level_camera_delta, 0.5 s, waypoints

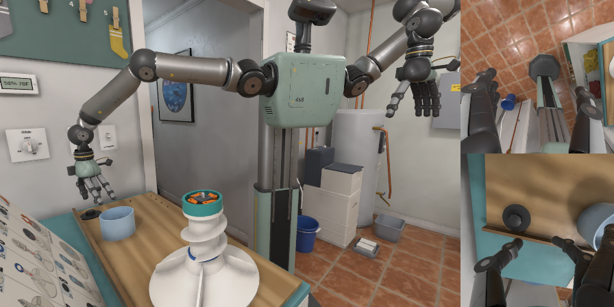R -524 317 760, -1 100 2, 89 1 -46, 48, tips 0 -34 145, 23 102 129, 0 32 146, -23 101 130. L 529 13 652, 0 100 0, -96 0 -29, 126, tips 0 76 145, 23 -74 147, 0 -74 147, -23 -74 147. Base. Camera 425, 0 20 98, 100 1 0

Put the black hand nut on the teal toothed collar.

R455544529498514500501t500500500i500500500m500501500r500502499 L500500501500500500500 B500500500
